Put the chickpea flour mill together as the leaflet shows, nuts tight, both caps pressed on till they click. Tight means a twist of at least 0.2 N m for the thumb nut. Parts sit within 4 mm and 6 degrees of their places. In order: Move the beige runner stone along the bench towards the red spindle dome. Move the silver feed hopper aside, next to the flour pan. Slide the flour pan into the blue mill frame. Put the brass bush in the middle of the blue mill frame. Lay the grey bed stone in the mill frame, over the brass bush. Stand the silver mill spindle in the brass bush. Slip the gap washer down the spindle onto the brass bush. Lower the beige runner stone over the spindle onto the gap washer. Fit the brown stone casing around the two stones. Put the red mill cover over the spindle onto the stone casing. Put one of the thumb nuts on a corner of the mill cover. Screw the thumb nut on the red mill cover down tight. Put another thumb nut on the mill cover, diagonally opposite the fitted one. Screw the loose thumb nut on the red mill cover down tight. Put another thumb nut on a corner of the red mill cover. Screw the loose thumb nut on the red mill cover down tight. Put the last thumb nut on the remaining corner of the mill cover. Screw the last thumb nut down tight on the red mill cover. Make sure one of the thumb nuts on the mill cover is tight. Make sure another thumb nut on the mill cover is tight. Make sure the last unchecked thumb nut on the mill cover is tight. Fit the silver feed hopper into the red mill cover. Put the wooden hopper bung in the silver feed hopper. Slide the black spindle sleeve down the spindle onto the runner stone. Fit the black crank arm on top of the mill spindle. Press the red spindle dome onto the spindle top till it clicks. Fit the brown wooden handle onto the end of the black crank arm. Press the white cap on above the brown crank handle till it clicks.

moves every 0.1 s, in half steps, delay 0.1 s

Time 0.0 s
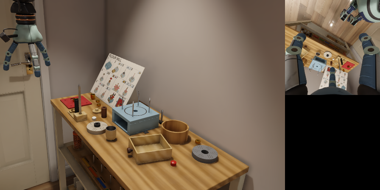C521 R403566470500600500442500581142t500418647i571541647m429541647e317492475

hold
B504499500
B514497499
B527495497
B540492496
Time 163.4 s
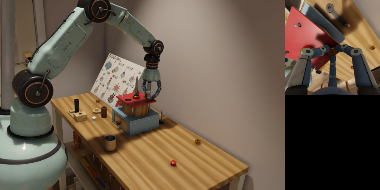C521 R516620551500600500562500422019t500483646i516508645m485510645e453516508

R500500500500618500500
R500500500500616500500t500508497i489495495m509493495
R500500500500616500500t500503499i496498499m503498499
R499500502500602500500t500499500i501500500m499501500
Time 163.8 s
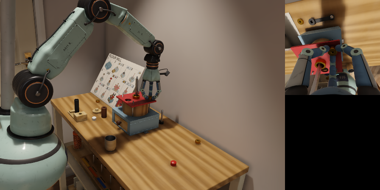C521 R516620551500600500479500402020t500483646i516508646m485510645e453516508

R499500502500520500500t500497500i503502500m497501500
R500500500500432500500t500497500m497501500
R500500500500390500500
R500500500500384500500t500498500i501501500
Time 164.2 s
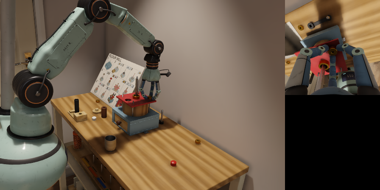C521 R515620551500600500484500401026t500479646i519510646m482511646e453516508

R500500500500384500500t500497500i501502500m498501500
R500500500500384500500i501502501m498501501
R500500500500384500500t500498501
R500500500500382500500t500505501i496498501m503497501
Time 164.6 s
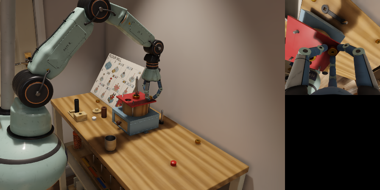C521 R515620552500600500565500424031t500476646i520511646m480512646e453516508

R500500500500382500500t500501500i498499499m502498499
R500500500500384500500t500506498i492495497m508495497
R500500500502382501500t500505500i495497500m504497500
R500500500502392501500t500504501i498499501m499501501
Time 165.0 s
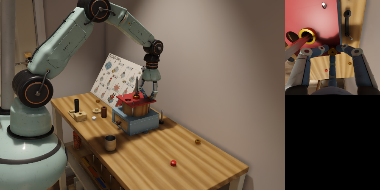C521 R515620551500600500600500502022t500480646i516509645m483509646e453516508

R500500500500430500500t500501500i498498499m503500499
Rt500505496i492494494m511496494
Rt500509494i488491492m515493492
Rt500507497i491493495m512495495
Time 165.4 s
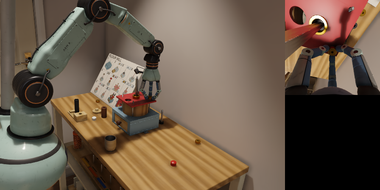C521 R515620551500600500590500543020t500482646i515509646m483509646e453516508

Rt500506497m511496495
Ri491494495
hold
R497498500
hold
Rm512496495
Rt500508497i489492494m513495494
Rt500509496i488492493m515494493
R499498502500526500500t500510496i487491492m516494492
R499498502500572500500
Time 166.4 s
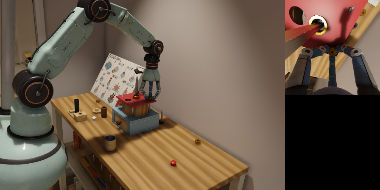C521 R515620551500600500591500542020t500482645i515509645m484509646e453515508

R499498502500604500500i486492492
R499498502500616500500
R499498502500620500500m514492492
R499498502500620500500
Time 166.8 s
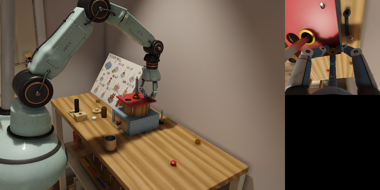C521 R515620551500600500597500477019t500483646i516508645m485510645e453516508

R500498500500618500500
R500498500500616500500
R500498500500618500500
R500498500500616500500
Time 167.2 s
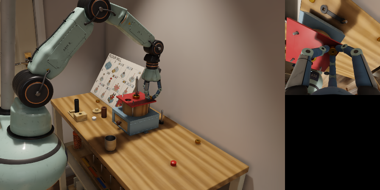C521 R515620551500600500543500410019t500483646i516508646m485509645e453516508

R500498500500616500500t500505498i492496496m507496497
R500498500500618500500t500501500i499500500m500500501
R500498500500566500500t500498500i502501500m498501500
R500498500498470499500t500496500i503502500m497502500
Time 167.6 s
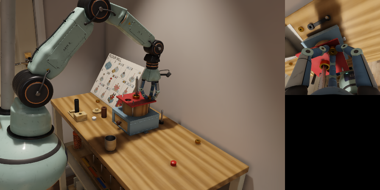C521 R515620552500600500458500409021t500482646i517509646m484510646e453516508

R500500500498406499500
R500500500500384500500
R500500500500382500500
R500500500500384500500t500499500i501501500m499500500
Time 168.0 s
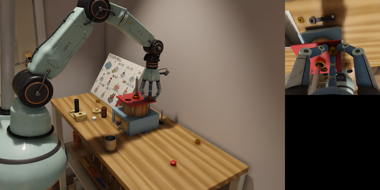C521 R515620552500600500506500400028t500478646i519510646m482511646e453516508

R500500500500384500500t500498500m498500500
R500500500500382500500
R500500500500382500500t500506501i492496501m503498501
R500500500500382500500t500501500i499500500m501499500
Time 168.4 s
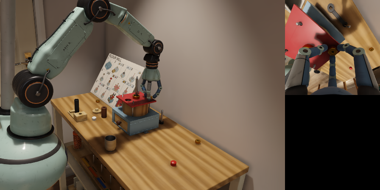C521 R515620552500600500580500440030t500476646i520511646m480511646e453515508

R500500500500382500500t500506498i494497497m508496497
R500500500499384502500t500505500i500499500m504498500
Rt500503501i502500501m500500501
R500500500500528500500t500501499i497498499m503499499
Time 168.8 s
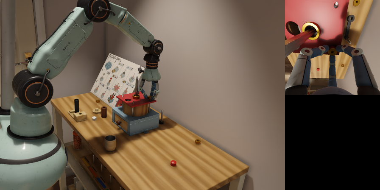C521 R515620551500600500597500524022t500481646i516510645m483509646e453515508

R500502500500594500500t500506496i490495495m510495494
R500502500500616500500t500511494i485492492m516491491
R500500500500618500500t500510495m514491492
R500500500500618500500i486494493
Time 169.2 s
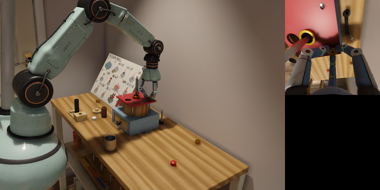C521 R515620552500600500597500476019t500483645i516508645m485510645e453516508

R500500500500618500500
R500500500500616500500i485495493m513490492
R498500499500616500500
R498498499500616500500
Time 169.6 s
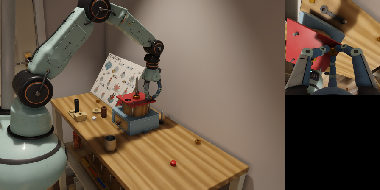C521 R515620552500600500543500410019t500483645i516508645m485510645e453516508

R498498499500616500500t500504498i492498497m507495497
R497500500500618500500t500501500i500499500m500501500
R497500500500564500500t500498500i502501500m498502500
R499500502500472500500t500497500i502502500m497502500
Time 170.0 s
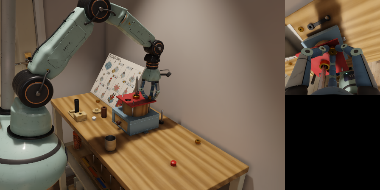C521 R516620551500600500469500405020t500482645i516508645m485509645e453516508

R500500500500406500500
R500500500500386500500i501501500
R500500500500382500500t500499500i501501500m499500500
R500500500500382500500t500498500i501502500m498500500
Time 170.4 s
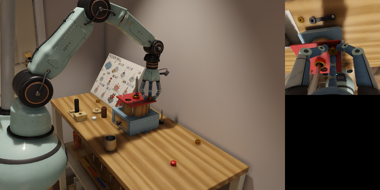C521 R515620551500600500506500400026t500479646i519509646m482512646e453516508

R500500500500382500500
R500500500500384500500t500498501i501502501m498501501
R500500500500384500500t500509501i492496501m507495501
R500500500500384500500t500502500i497499499m503498499
